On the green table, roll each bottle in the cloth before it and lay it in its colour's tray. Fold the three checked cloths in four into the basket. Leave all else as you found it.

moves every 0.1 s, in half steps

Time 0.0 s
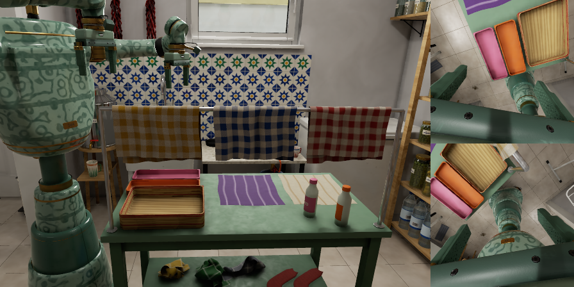C517 R407518496500600500454500411110e365469437 L462535558500600499453499412110e438497625

hold
B499501499
B496502495
B493504490
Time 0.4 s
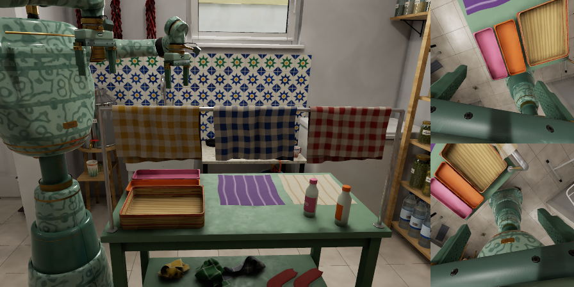C517 R406518496500600500453500412110e363469437 L462535557500600499452499412110e438497625

R496498502 L496498502 B490507485
B486510481
B482512476
B480514471
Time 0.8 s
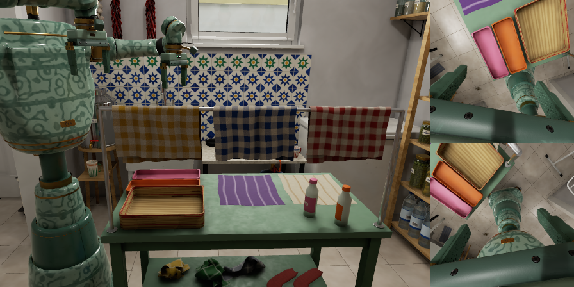C517 R399518499500600500447500415110e354469442 L459535556500600499447499415110e440497625

B477516467
B474519464
B471521460
B469522456
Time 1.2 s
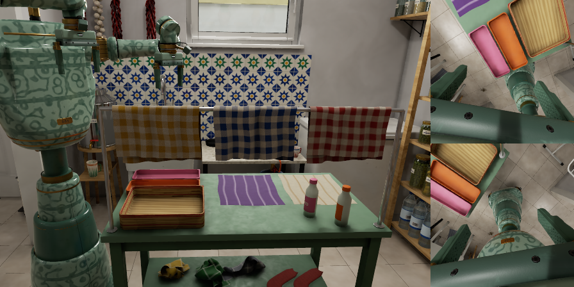C517 R388518504500600500438500422110e337469453 L454535554500600499437499422110e442497625

B467523453
B465525451
B464526449
B463527446
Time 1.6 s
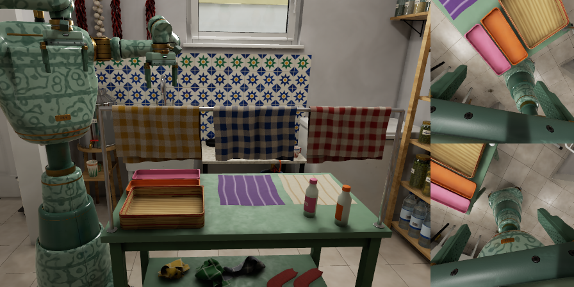C517 R373518514500600500426500432110e316469471 L446535553500600499426499433110e446497625

B462529444
B461529444
B460529443
B460529443
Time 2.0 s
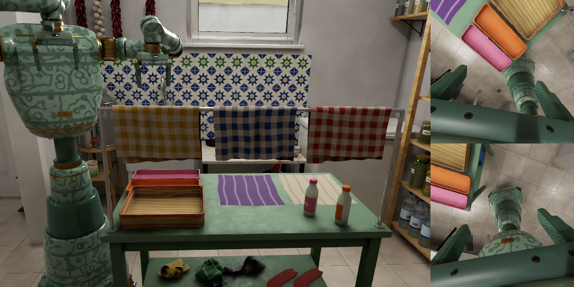C517 R359518527500600500416500446110e295469494 L438535553500600499415499447110e450497623

B460530443
B460529444
B460529444
B462528445
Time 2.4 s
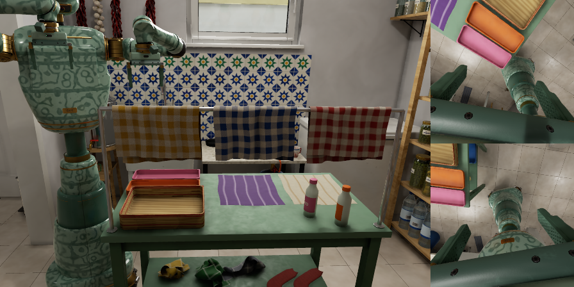C517 R348518544500600500408500462110e279469522 L430535555500600499407499463110e454497622

B464527447
B465526450
B466524452
B468522455
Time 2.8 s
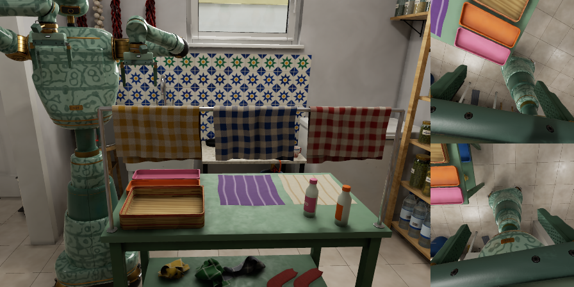C517 R340518559500600500403500476110e268469549 L423535557500600499403499477110e457497620

B470521458
B473519462
B476517466
B478515470
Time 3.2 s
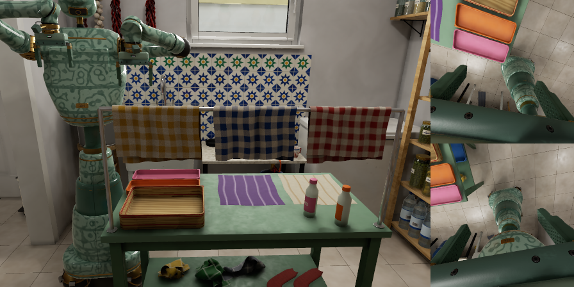C517 R336518571500600500401500488110e264469570 L418535560499600499401499489110e460497618

L500500498 B481513473
B485511478
B488508483
B491506488
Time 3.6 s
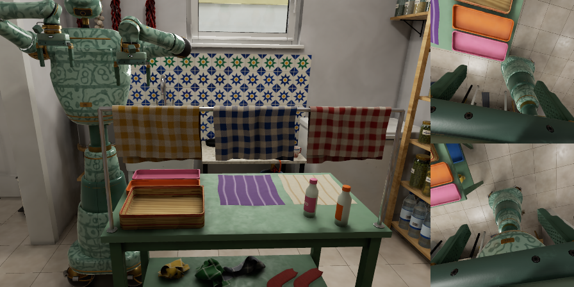C517 R334518577500600500400500494110e262469583 L416535562499600499400499495110e461497616

B495504493
hold
B500502500
B500504500
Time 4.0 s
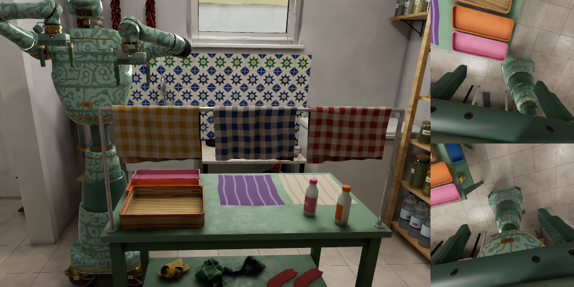C517 R334518578500600500400500495110e262469585 L416535561499600499400499496110e461497616

B501507500
B501511500
B501514500
B501517499
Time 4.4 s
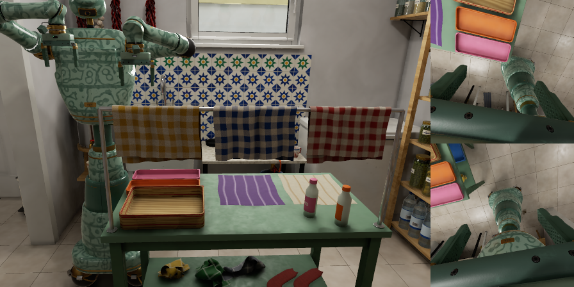C517 R340518578500600500400500495110e266469585 L421535561499600499400499496110e466497616

B502520499
B502523500
R502500500 B503525500
B503528499
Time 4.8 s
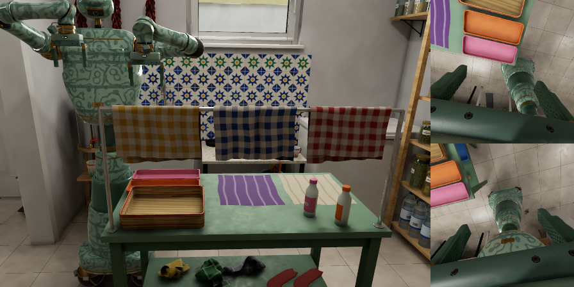C517 R350518577500600500400500495110e276469584 L431535561499600499400499496110e476497615

B503531499
B503533499
B503536499
B503538500
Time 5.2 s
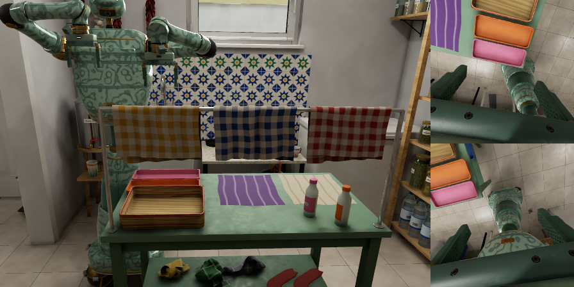C517 R365518576500600500400500495110e291469584 L446535560499600499400499496110e490497614

B504540500
B504542499
B504545499
B504546499
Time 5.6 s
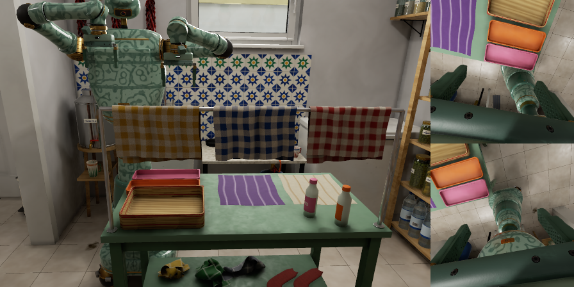C517 R384518575500600500400500495110e310469583 L466535558499600499400499496110e509497613

B505548499
B505549499
B505551499
B505552499
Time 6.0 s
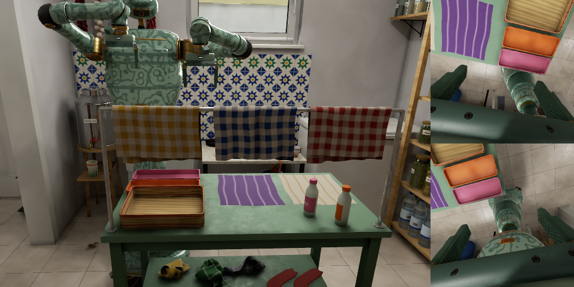C517 R406518574500600500400500496110e331469582 L488535557499600499400499497110e531497611

B505553499
B505554499
B505555499
B505555499
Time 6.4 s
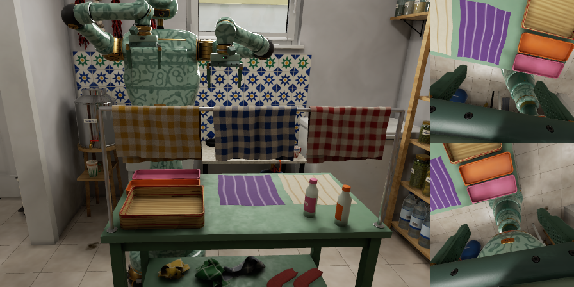C517 R431518573500600500400500496110e355469581 L512535555499600499400499497110e555497609

B505556499
B505556499
B505556498
B506556498
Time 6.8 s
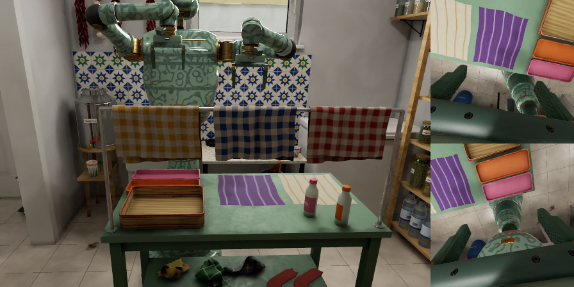C517 R452518571500600500400500496110e380469579 L533535553499600499400499497110e580497607

B506556499
B505556499
B505555499
B505554499
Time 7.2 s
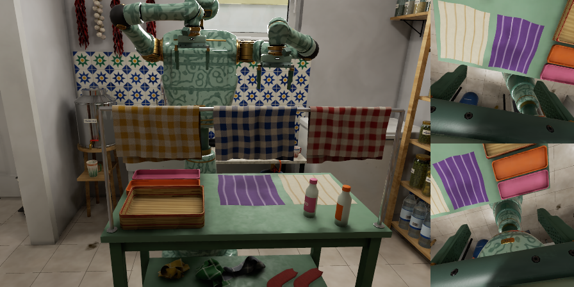C517 R480518569500600500400500497110e405469578 L561535551499600499400499498110e604497605

B505553499
B505552499
B504551499
B504550499
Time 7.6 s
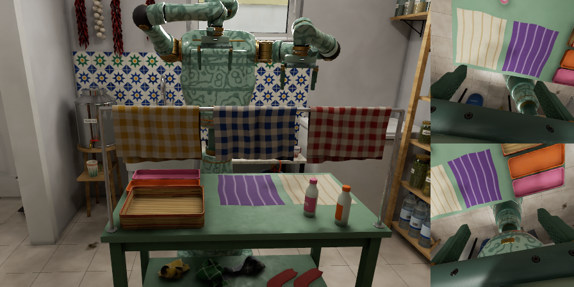C517 R503518567500600500400500497110e428469576 L584535549499600499400499498110e628497603

B505548499
B505546499
B504544499
B504542499
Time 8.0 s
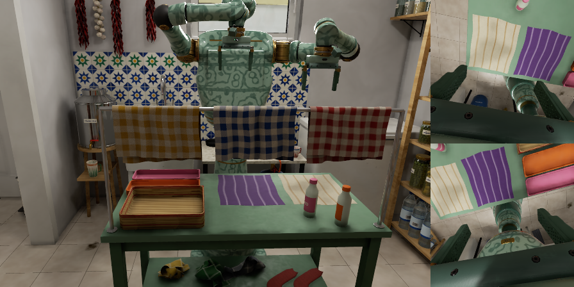C517 R523518566500600500400500497110e448469575 L604535547499600499400499498110e648497601

B504540499
B503538500
B503536500
B503534499
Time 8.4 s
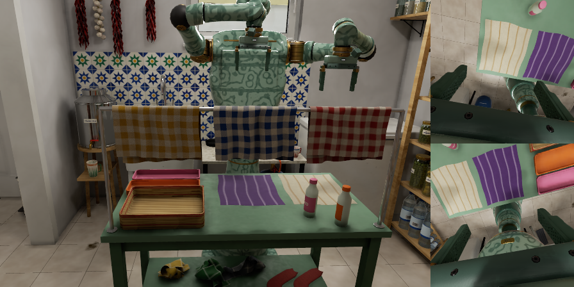C517 R540518565500600500400500498110e465469574 L620535546499600499400499498110e665497600

B503531499
B503528499
B503526500
B502523500
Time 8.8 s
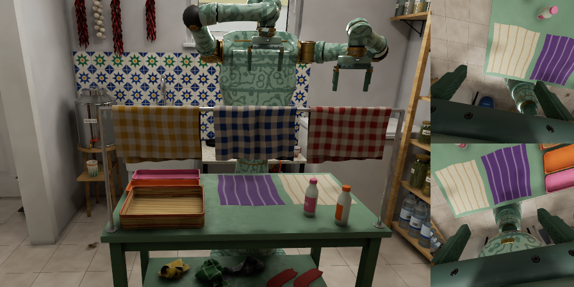C517 R552518564500600500400500498110e478469573 L632535545499600499400499499110e678497598

B501520500
B501517499
B502514499
B501511500
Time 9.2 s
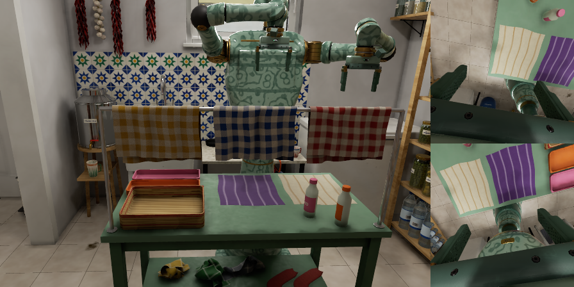C517 R559518563500600500400500498110e486469572 L639535544499600499400499499110e686497597

B501507500
B501504500
hold
hold
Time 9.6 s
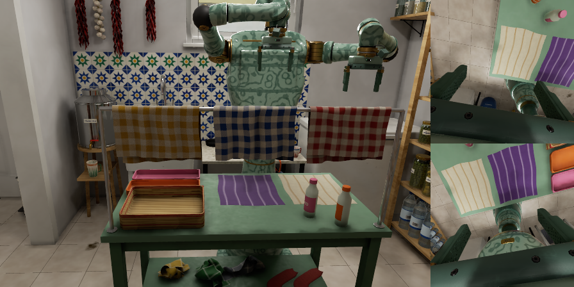C517 R560518563500600500400500498110e488469572 L641535544499600499400499499110e688497597

hold
hold
hold
hold
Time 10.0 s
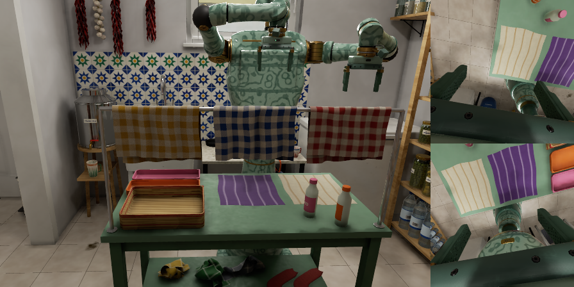C517 R560518563500600500400500498110e488469572 L641535544499600499400499499110e688497597

R500504502 L500504502
R500514500e500508502 L500514502e502504502
R500524500e500516502 L500524500e502512500
R500530500e500526502 L500530500e502522500
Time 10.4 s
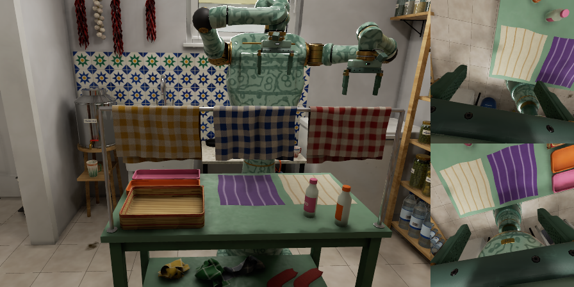C517 R560522563500600500400500498110e488471572 L641539544499600499400499499110e688499597

R500536500e498532500 L500538500e502530500
R498546502e498540496 L498548502e502538500
R500548502e498540496 L498548500e502536498
R500546500e500540496 L500544500e502538498
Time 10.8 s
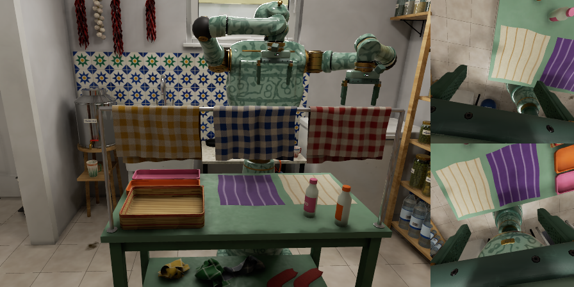C517 R560531563500600500400500498110e488479572 L641548544499600499400499499110e689506597

R500542500e500538496 L500540500e502538498
R500538500e498536496 L500538500e502536498
R500536502e498536496 L500536502e502534498
R500538502e498538496 L500538502e502536498
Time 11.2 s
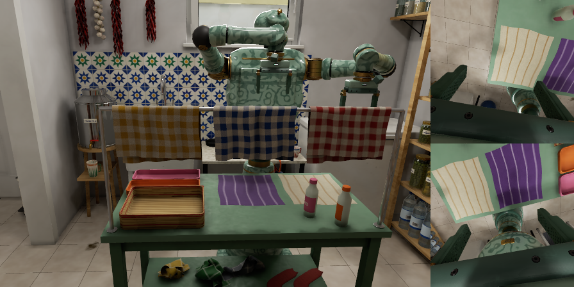C517 R560540563500600500400500498110e488487571 L641557544500600499400499499110e690515597

R500542500e498540494 L500542502e502540496
R500536500e498536494 L500536500e502536496
R500534500e498534496 L500534500e502532496
R500538502e498538494 L500538502e502536496
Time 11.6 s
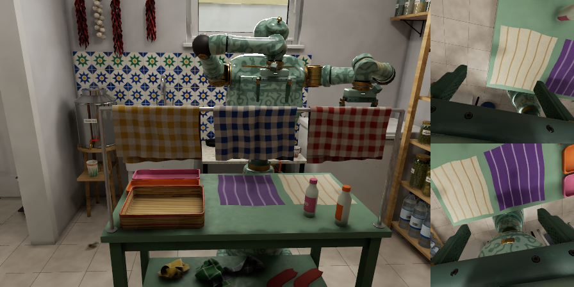C517 R560550563500600500400500498110e488496569 L641567544499600499400499499110e690523597

R500538500e498540494 L500540502502500500500e502538496
R500538500e498540494 L500538500e502538494
R500544500502500500500e499544492 L500544500e504544496
R500544500e499544490 L500544500e504544496
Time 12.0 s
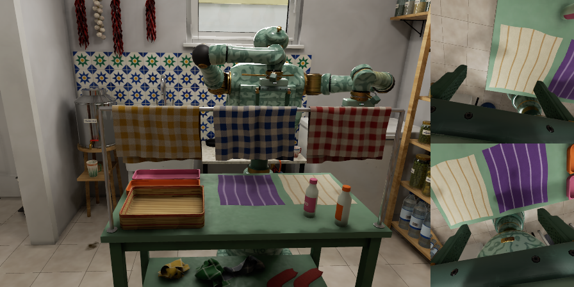C517 R560560562500600501400500498110e488505568 L641577544499600500400499499110e691532596

R500540502e499540490 L500540500e504540496
R500534502e499534492 L500534502e504536496
R500532502e499534492 L500534502e504534496
R500536502e499536492 L500536502e504536496
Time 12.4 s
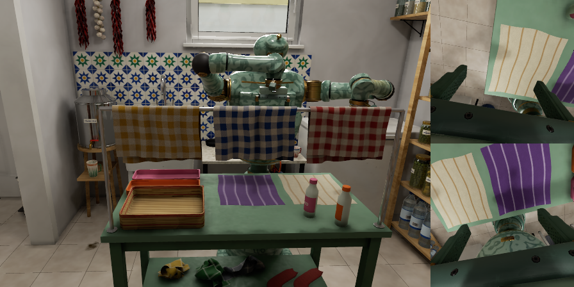C517 R560568563500600501400500498110e487513566 L641585544499600500400499499110e692540595

R500540500e499540490 L498538500e504540496
R500540500e499540490 L498540500e504540496
R500536502e499538490 L500536502e504540496
R500532504e499536490 L500530502e504536496
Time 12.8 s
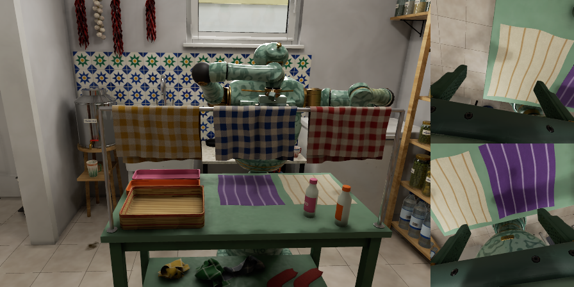C517 R560577563500600501400500498110e487522563 L641594544499600500400499499110e693549594

R500524502498500500500e498530494 L500522502e504530496
R500514502 L500514502498500500500e504518500
Le502504502
hold
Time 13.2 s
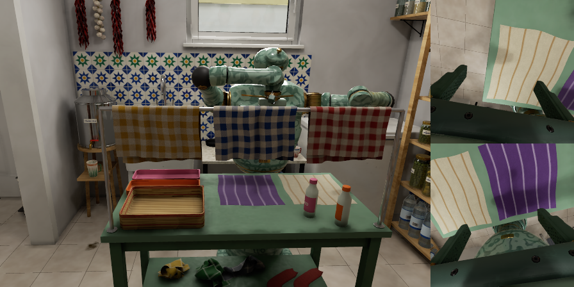C517 R560579563500600500400500498110e487526563 L641596544499600499400499499110e693553594

hold
hold
hold
hold
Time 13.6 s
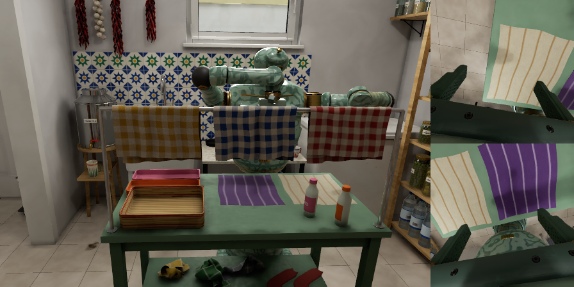C517 R560579563500600500400500498110e487526563 L641596544499600499400499499110e693553594

R502500504
R508504505502504496500
R515508509507506490500e498510496
R525510514511510487500e500512494
